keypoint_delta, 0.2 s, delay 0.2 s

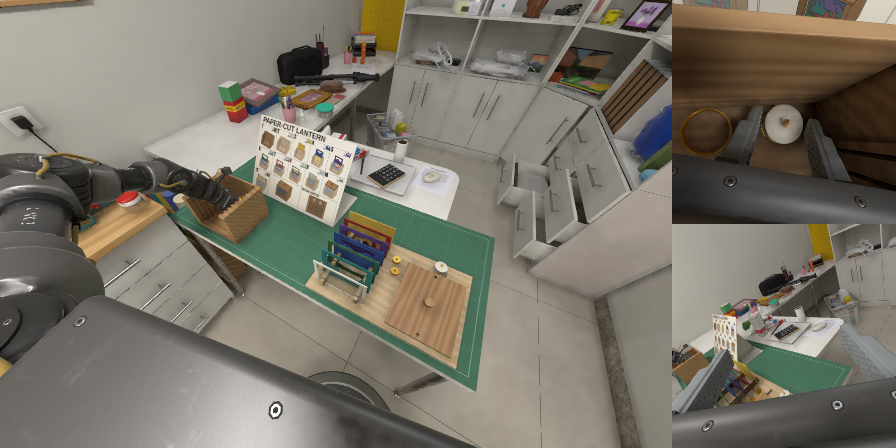R 530 260 131, -27 7 96, 96 15 26, 110. L -334 605 608, 48 80 35, 69 -11 -72, 44. Base. Head 18 49. Camera 643, 0 76 65, 100 0 0

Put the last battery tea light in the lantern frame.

R500500500 L496460498 B500500500 E500500
